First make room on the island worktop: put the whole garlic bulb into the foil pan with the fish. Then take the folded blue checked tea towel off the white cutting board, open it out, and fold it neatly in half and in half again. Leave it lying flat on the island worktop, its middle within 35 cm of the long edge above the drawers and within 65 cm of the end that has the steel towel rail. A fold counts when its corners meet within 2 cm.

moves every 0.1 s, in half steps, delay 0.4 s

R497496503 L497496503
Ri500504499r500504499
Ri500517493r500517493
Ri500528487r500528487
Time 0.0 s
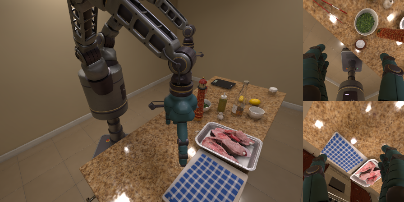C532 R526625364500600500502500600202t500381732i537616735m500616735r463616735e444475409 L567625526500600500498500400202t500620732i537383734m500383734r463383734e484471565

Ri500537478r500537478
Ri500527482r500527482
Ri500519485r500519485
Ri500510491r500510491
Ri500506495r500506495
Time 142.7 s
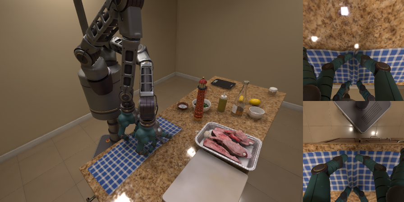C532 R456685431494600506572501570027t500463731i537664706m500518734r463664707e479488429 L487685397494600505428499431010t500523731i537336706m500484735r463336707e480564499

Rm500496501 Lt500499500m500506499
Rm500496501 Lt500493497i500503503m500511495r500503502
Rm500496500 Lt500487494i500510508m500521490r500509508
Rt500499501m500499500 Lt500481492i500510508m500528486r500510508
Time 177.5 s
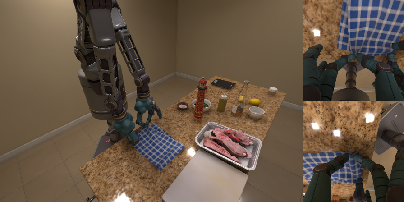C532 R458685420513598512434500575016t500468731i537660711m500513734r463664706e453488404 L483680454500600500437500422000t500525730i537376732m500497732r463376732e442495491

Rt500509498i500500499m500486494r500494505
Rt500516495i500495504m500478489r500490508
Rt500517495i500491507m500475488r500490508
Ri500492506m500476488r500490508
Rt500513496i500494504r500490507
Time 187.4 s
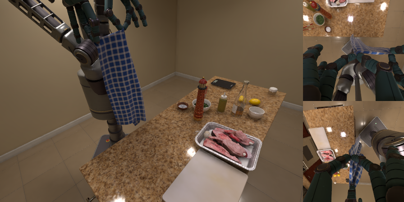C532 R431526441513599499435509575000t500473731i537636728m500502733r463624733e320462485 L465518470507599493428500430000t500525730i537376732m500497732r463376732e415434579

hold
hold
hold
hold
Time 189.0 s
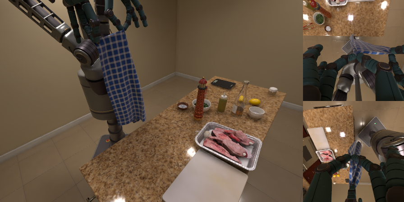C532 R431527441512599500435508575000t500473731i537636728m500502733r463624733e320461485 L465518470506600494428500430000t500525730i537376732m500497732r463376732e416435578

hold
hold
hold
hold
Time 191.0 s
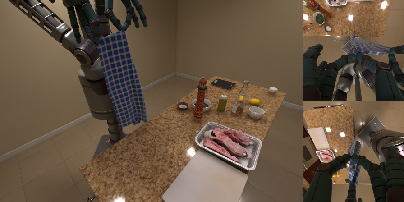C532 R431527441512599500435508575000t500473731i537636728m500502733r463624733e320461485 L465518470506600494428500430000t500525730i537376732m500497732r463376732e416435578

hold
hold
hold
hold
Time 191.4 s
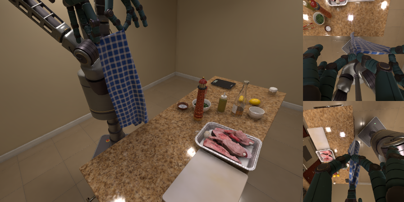C532 R431527441512599500435508575000t500473731i537636728m500502733r463624733e320461485 L465518470506600494428500430000t500525730i537376732m500497732r463376732e416435578

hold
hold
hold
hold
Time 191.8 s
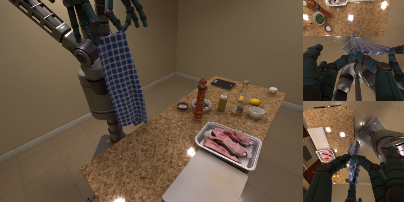C532 R431527441512599500435508575000t500473731i537636728m500502733r463624733e320461485 L465518470506600494428500430000t500525730i537376732m500497732r463376732e416435578

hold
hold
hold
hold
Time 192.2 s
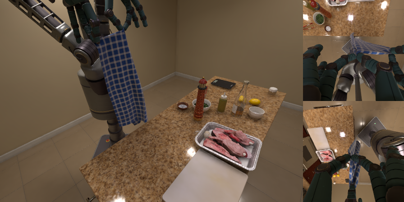C532 R431527441512599500435508575000t500473731i537636728m500502733r463624733e320461485 L465518470506600494428500430000t500525730i537376732m500497732r463376732e416435578

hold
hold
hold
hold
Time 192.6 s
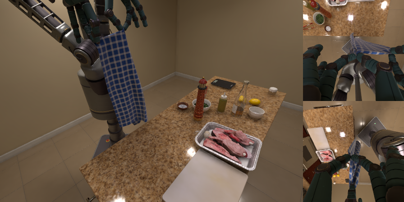C532 R431527441512599500435508575000t500473731i537636728m500502733r463624733e320461485 L465518470506600494428500430000t500525730i537376732m500497732r463376732e416435578

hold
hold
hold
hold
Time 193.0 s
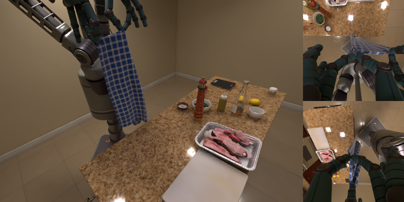C532 R431527441512599500435508575000t500473731i537636728m500502733r463624733e320461485 L465518470506600494428500430000t500525730i537376732m500497732r463376732e416435578

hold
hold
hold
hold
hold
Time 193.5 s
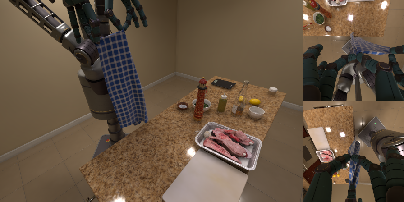C532 R431527441512599500435508575000t500473731i537636728m500502733r463624733e320461485 L465518470506600494428500430000t500525730i537376732m500497732r463376732e416435578

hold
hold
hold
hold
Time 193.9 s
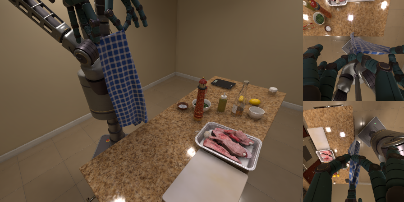C532 R431527441512599500435508575000t500473731i537636728m500502733r463624733e320461485 L465518470506600494428500430000t500525730i537376732m500497732r463376732e416435578

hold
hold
R497496500500502500500 L498496499498502499500
R496494499498504499500 L499496492498504499500
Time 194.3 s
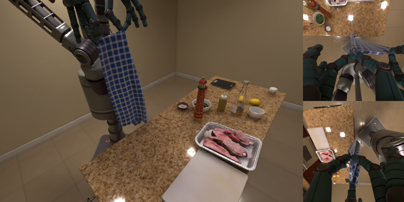C532 R431527441512599500435508575000t500473731i537636728m500502733r463624733e320461485 L465518470506600494428500430000t500525730i537376732m500497732r463376732e416435578

R492494494498510499500 L501494483498508499500
R488494486498514499500e502496522 L503492471498510499500
R486492479500518497500e503496525 L504490460497514497500
R484490475500522497500e503498525 L504490450495518496500
R481490472500526497500e506498528 L505488437493524497500
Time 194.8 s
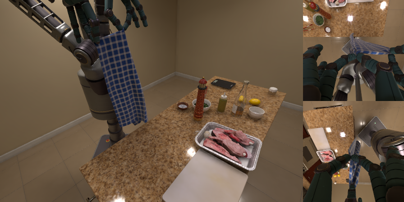C532 R431526440513599500436509577000t500473731i537636728m500502733r463624733e320461485 L465518468506600493427500432000t500525730i537376732m500497732r463376732e416435578

R481490469500530497500e509494533 L505486427491526495500
R482488465499534494500e511492534 L505484420492528494500
R482488465499534494500e514492534 L502484414491530492500
R483488463499534494500 L502486412491530492500
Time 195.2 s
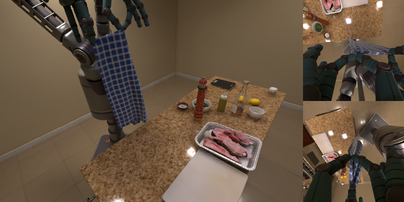C532 R428525435515599498448509585000t500473731i537636728m500502733r463624733e321461490 L466517458507599490419500441000t500525730i537376732m500497732r463376732e418435572

R485488465501534496500 L499486412489530491500
R485488465501536496500 L497484411489528491500
R483488463499536494500 L491484408489528491500
R477492458497534495500e523488529 L482490404488530490500
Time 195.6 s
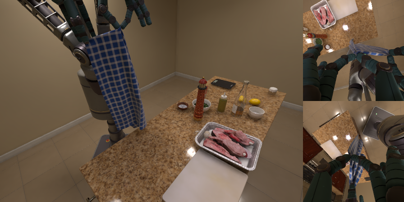C532 R425523427518598495471510595000t500473731i537636728m500502733r463624733e323460497 L467514440508598484408501460000t500525730i537376732m500497732r463376732e422438560

R471496453498532496500e524486527 L473494399486530492500m500520490
R466500450498532496500 L465496397483528492500
R463502447497532495500 L460500396483526492500
R464502446495532496500 L456500395483526492500t500486495
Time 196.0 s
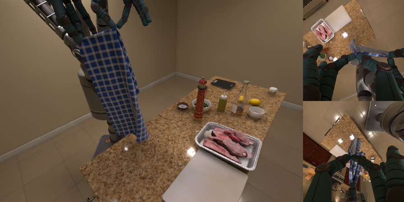C532 R423521418521597492497509600000t500473731i537636728m500502733r463624733e326458502 L467511420509597478402504481000t500525730i537376732m500497732r463376732e425443547

R463500447495532496500 L452500397485526490500
R466500447497532495500e530484511 L452498397483526489500m500520489
R467502445497532495500 L452500397483526489500
R470502445497532495500 L450500396483524489500
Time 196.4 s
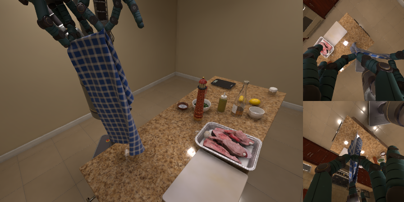C532 R416522406522597487521509597000t500473731i537636728m500502733r463624733e330455506 L460512398508595469400509501000t500526730i537376732m500498732r463376732e426449534

R471502443495532493500 L450500396483524489500
R471504443495532493500 L446502398482524488500
R473510447495530493500e531480494 L447508403482524488500
R482528462497524495500e529482495 L460526425485520490500
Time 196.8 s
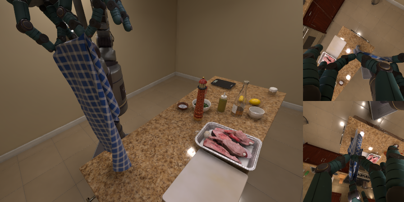C532 R410523393523595481543508590000t500473731i537636728m500502733r463624733e336452508 L450512375507591459403517520000t500526730i537376732m500498732r463376732e425456520

R492546478498520496500 L477544448488516490500
R504558498497514497500 L492556475
R510560513497508500500 L504556498494504498500
R517560527500504500500 L516556515498502499500
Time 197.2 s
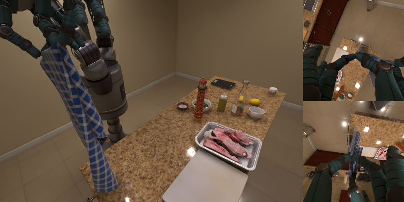C532 R404525380523594475563506578000t500473731i537636728m500502733r463624733e341449506 L439514354506587451410526535000t500526730i537376732m500498732r463376732e421467506

R525560533504502501500 L524556522501502498500
R534558540509502502500 L534558528506502499500
R545554546513502503500e528484479 L544556535511502499500
R553552553516502503500e531482474 L551550541516502500500
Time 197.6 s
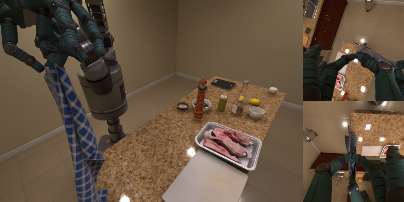C532 R406538379523593473569504572000t500473731i537636728m500502733r463624733e344447506 L438527350506585448414531540000t500526730i537376732m500498732r463376732e421467505

R556550558516502503500e531482468 L556546545518502499500
R558550559516502503500e529482461 L556548548518502499500
R556554561517500504500e532482454 L554552548518502499500
R556562561517500504500e537482448 L555564549520500501500
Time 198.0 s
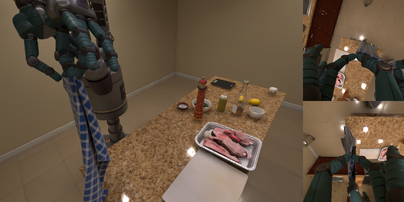C532 R414550387521595478571501570000t500473731i537636728m500502733r463624733e347446505 L445540356506588453415529544000t500526730i537376732m500498732r463376732e425466508

R558570562516500505500 L555572549520500501500
R559578560515500507500 L558578549520502501500
R561582562514500508500 L557584551519502502500
R560584563512500510500 L558588552519500502500
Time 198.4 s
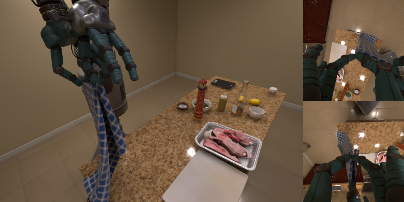C532 R426562398517598489573496569000t500473731i537636728m500502733r463624733e354442499 L456551367505594465416522549000t500526730i537376732m500498732r463376732e432469508

R557584564511500509500 L555586552519500502500
R557584564512500507500 L555584552519500502500
R557584564513500506500 L555584552519500502500
R558584562512500507500 L555586552519500502500e543560475
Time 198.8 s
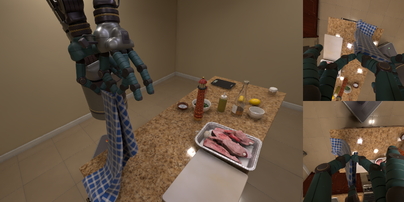C532 R439579410509600498574495567000t500473731i537636728m500502733r463624733e364438487 L468569377502598478416514553000t500526730i537376732m500498732r463376732e439474506

R558584562512500507500 L555586552517502504500e543562475
R558584562512500504500 L555586552516502503500e538556482
R554584561 L556586555512500502500
R548584564 L550586556506500499500
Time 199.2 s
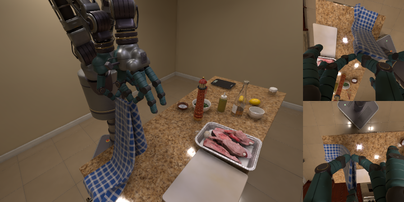C532 R451598421500600505575496566000t500473731i537636728m500502733r463624733e380436468 L481588389500600492416505555000t500526730i537376732m500498732r463376732e447482503

R545582565 L551586561
R547580563500500490500 L551582561
R547582563500500490500 L554582561498498496500
R545582562500498490500 L550582559
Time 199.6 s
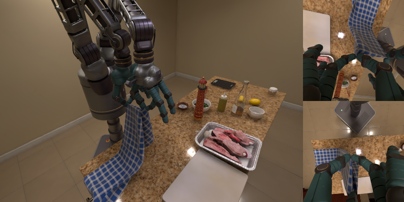C532 R464617433495599511576497565000t500473731i537636728m500502733r463624733e400440447 L493607400497600501417497556000t500526730i537376732m500498732r463376732e456491501

R546580560499498489500e605556456 L550582556497500497500
R543574558e600556468 L549576554
R537568556499500492500e597556478 L543568552500500497500
R534560550499500492500e594550491 L538560546498500496500
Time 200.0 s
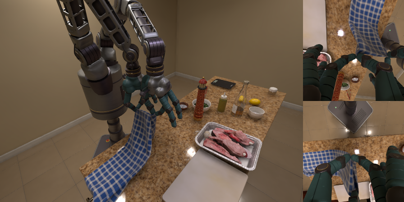C532 R474635444498599510576495565000t500473731i537636728m500502733r463624733e419449432 L504626413499600501417498556000t500526730i537376732m500498732r463376732e464493506

R531554545499498492500e592542510 L534554540
R527550543499498492500e592540523 L533550539
R526546541e578544511 L533548539498498496500
R526540541498500493500e555554480 L530542537
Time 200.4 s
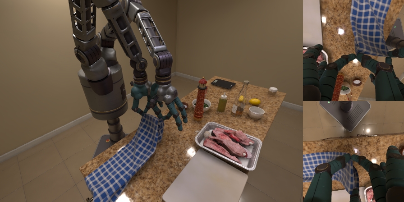C532 R483652455501600509576493565000t500473731i537636728m500502733r463624733e441461425 L514643424500600500417499556000t500526730i537376732m500498732r463376732e472497510

R526538541499500492500e539566457 L527540537495500496500
R527538543499500489500e533574449 L530538537494500495500
R531538545500500487500e531580448 L533536542495500493500
R531536548500500484500e530584450 L533536545495500493500
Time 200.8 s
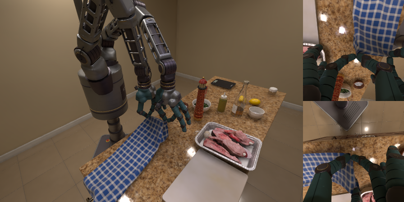C532 R490663462505600508575491565000t500473731i537636728m500502733r463624733e460470428 L522655432501600499417502556000t500526730i537376732m500498732r463376732e478501513

R529534547500498484500e529584454 L531532541492500494500
R528532545500498484500 L530530542493500492500
R526530544500500484500 L530530539493500492500
R521526538500500487500 L523526532494498495500
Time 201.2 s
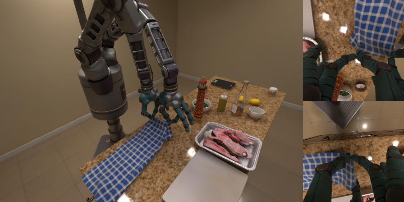C532 R497672470511599506575488565000t500473731i537636728m500502733r463624733e468484420 L529664440504600496417506556000t500526730i537376732m500498732r463376732e482503516

R516520534500500490500 L519520528495498496500
R511514527 L514512521498500496500
R505506519502498494500 L507506513
R500500513
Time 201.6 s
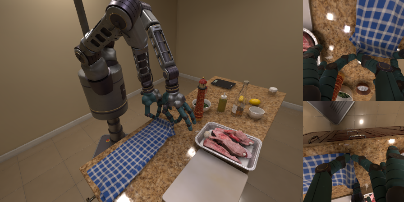C532 R503679477519598504574483565000t500474731i537636728m500502733r463624733e475500414 L535671447509599491418512556000t500526730i537376732m500498732r463376732e486503521

R495498509
hold
R497496507500500500500 L499496502
hold
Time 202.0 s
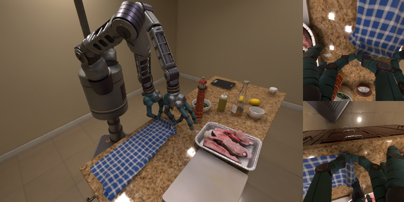C532 R506683481524597504573479565000t500474731i537636728m500502733r463624733e479509412 L539675452510599489418515555000t500526730i537376732m500498732r463376732e488504523

hold
hold
R495502506497500507500i500505497
R493508505493500515500t500512495i500509494m500485491r500506497 L498496499498500499500t500489496i500494497m500513492r500494498
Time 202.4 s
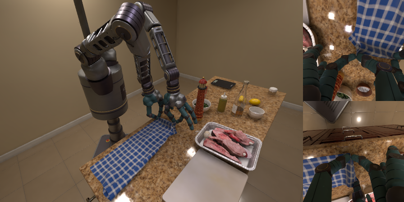C532 R506683481524597504573479565000t500474731i537636728m500502733r463624733e479510411 L539675452511599489418515555000t500526730i537376732m500498732r463376732e488504523

R497510507491500518500t500503498i500511493m500505498r500521488 Lt500498499i500477488m500493499r500477488
R498510506488500518500t500494501i500517488m500524502r500522488 Lt500506501i500473484m500475502r500469482
R497510507490500515500t500490502m500528503r500531479 Lt500509502i500478487m500471503r500473482
R497508507t500487503m500526503r500522483 L496494502i500480485r500481485
